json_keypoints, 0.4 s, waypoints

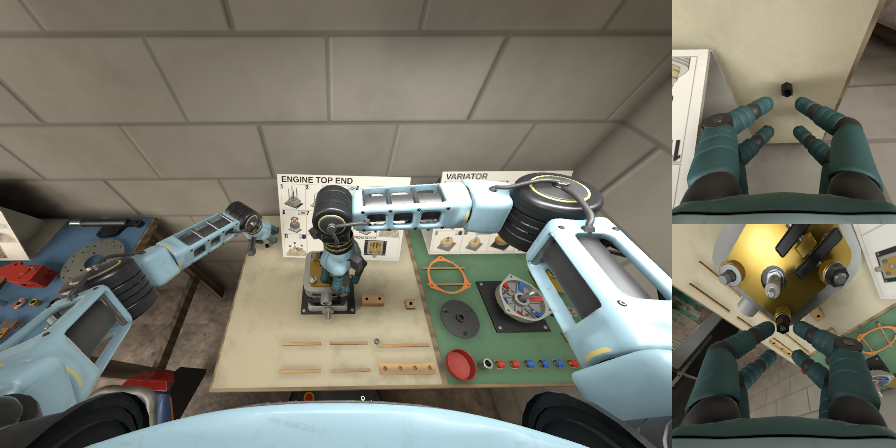R 357 -21 1024, -12 -12 -99, 72 -69 0, 18, tips 18 -17 131, 19 17 131, -19 17 131, -19 -17 131. L 604 256 845, 34 -2 -94, 6 100 0, 22, tips 19 19 131, 19 -19 131, -19 -19 131, -19 19 131. Base. Head 0 52. Camera 130 1 1526, 62 0 -79, 0 -100 0
{"right": {"points": [370.8, -6.9, 1142.4, 343.3, -8.0, 1024.0, 370.4, -34.2, 1024.0], "thumb": [18.4, -16.8, 130.6], "index": [18.6, 17.1, 130.9], "middle": [-18.6, 16.7, 131.0], "ring": [-18.6, -16.7, 131.1]}, "left": {"points": [563.7, 258.4, 957.7, 605.6, 277.0, 844.9, 603.1, 235.4, 844.8], "thumb": [18.5, 18.8, 131.0], "index": [18.6, -19.0, 131.2], "middle": [-18.6, -19.2, 131.1], "ring": [-18.6, 18.8, 131.1]}, "base": [0.0, 0.0, 0.000], "head": [-0.001, 0.901]}

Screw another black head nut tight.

{"right": {"points": [368.1, -6.4, 1142.9, 361.7, -30.4, 1024.6, 388.7, -20.0, 1024.5], "thumb": [18.4, -12.8, 130.6], "index": [18.6, 12.1, 130.9], "middle": [-18.6, 11.7, 131.1], "ring": [-18.6, -11.7, 131.1]}, "left": {"points": [563.6, 258.4, 957.8, 605.5, 277.2, 845.0, 603.0, 235.2, 844.9], "index": [18.6, -18.8, 131.2], "middle": [-18.6, -19.1, 131.2], "ring": [-18.6, 18.7, 131.1]}, "base": [0.1, 0.0, 0.000]}
